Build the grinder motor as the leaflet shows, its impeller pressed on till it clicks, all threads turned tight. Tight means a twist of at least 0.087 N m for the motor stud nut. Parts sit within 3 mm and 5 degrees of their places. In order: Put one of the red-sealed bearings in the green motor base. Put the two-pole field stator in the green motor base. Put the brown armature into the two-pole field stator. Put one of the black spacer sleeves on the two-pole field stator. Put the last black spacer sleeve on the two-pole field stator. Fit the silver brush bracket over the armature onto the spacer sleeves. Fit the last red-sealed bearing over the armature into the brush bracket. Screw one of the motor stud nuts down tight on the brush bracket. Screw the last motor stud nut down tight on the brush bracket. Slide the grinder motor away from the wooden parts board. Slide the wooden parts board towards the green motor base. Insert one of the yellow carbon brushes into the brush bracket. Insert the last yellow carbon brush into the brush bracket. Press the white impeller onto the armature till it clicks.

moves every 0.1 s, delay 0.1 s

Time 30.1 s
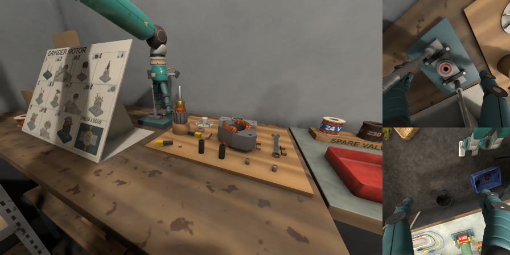C523 R602500199500600500429500571126t500425646i512574647m488574647e593442125 L475532387500600500547500412126t500574646i512427647m488427647e430447333 E544523

L500473500m500512500
L500461500t500490499i500510499m500511499
L502454498500498500500t500493499i500510499m500511499
L510453491500493500500t500494500i500511500m500511500e497483494
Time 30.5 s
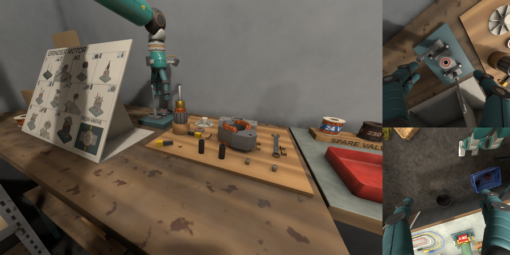C523 R602500199500600500429500571126t500425646i512574647m488574647e593442125 L476516387501600500548500413101t500560646i512442647m488443646e427443331 E544523

L519458482500486500500t500495500i500511500m500506500e501482495
L529472473499479500500t500494500i500506500m500506500e505485497
L537487467499474500500t500493500i500505500m500505500e509488499
L540497464499471501500t500498500i500501500m500501500e514490501
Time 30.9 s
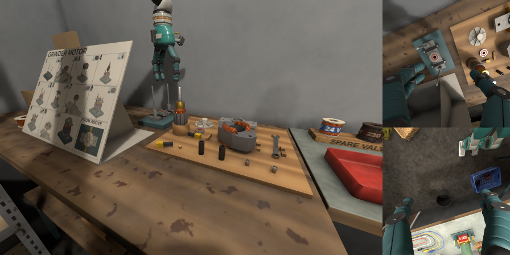C523 R602501199500600500429500571126t500425646i512574647m488574647e593443125 L487504376501600500572500430085t500553646i512451646m488451646e429437329 E544523

L541499463500470500500t500495500i500508500m500507500e516490501
L541500463500470500500t500499500i500501500m500501500e519490501
L540500464499470500500t500498500i500501500m500501500e524489501
L541501463499470500500t500498500i500498500e527489500
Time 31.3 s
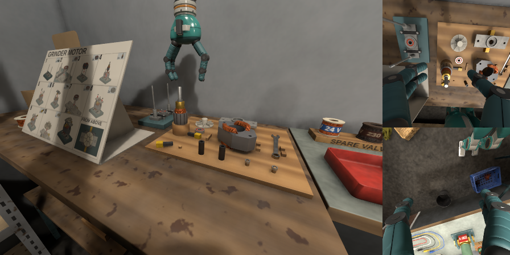C523 R602501199500600500429500571126t500425646i512574647m488574647e593443126 L505504359500600500595500469079t500551646i512455647m488454646e438432329 E544523

L541500463500470500500e529488498
L541500464500470500500e531487496
L540501464499471499500i500499500e534488495
L537510466499473499500
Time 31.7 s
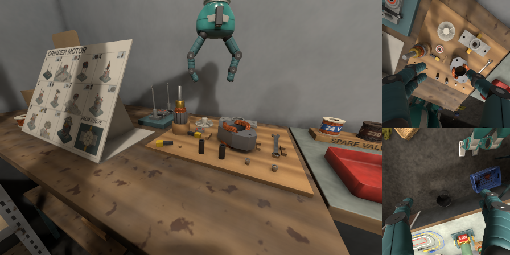C523 R602500199500600500429500571126t500425646i512574647m488574647e593442126 L523504343500600500599500513078t500549646i512454647m488454646e452426327 E544523

L532518471500476500500
L522526481500483500500
L513531489499490500500
L505529495
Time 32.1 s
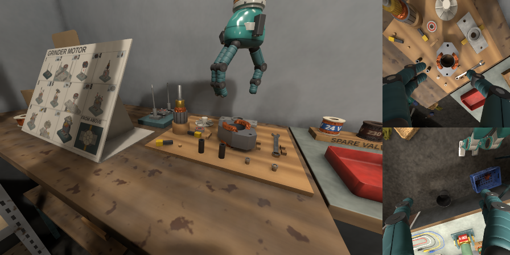C523 R602500199500600500429500571126t500425646i512574647m488574647e593442126 L533514334499600500592501539078t500549646i512453647m488454646e464427327 E544523

L502522499500499499500
L500511500
L500503500
L500500500
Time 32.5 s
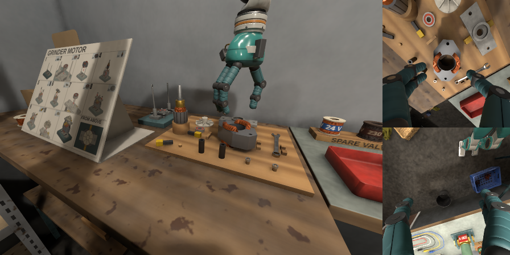C523 R602500199500600500429500571126t500425646i512574647m488574647e593442125 L534520333500600500592500540078t500549646i512453647m488454646e466430328 E544523

hold
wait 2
L500507500
L500515500
L500521501
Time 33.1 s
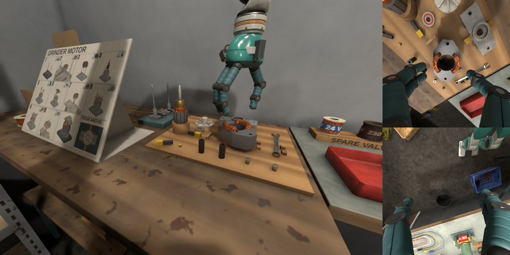C523 R602500199500600500429500571126t500425646i512574647m488574647e593442126 L534522333500600500592500539078t500549646i512453647m488454646e467431328 E544523

L500522501e508507501
L500521500
L500519500
L500517500
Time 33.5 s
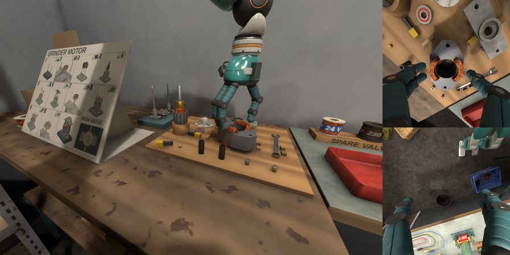C523 R602501199500600500429500571126t500425646i512574647m488574647e593443125 L534532333500600500592500539078t500549646i512453647m488454646e470435329 E544523

L501510500
L500505500
hold
hold
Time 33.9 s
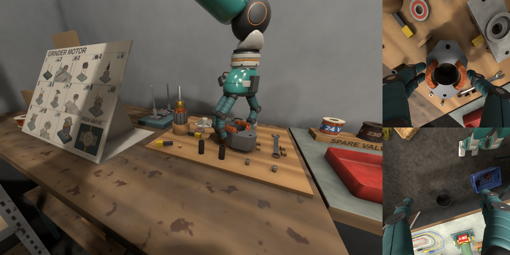C523 R602501199500600500429500571126t500425646i512574647m488574647e593443125 L534536333500600500592500539078t500549646i512453647m488454646e471437330 E544523

Lt500496500i500504500m500505500
Lt500495500i500505500
Li500505500m500505500
Lt500497500i500505500m500505500
Lt500496500i500505500m500505500
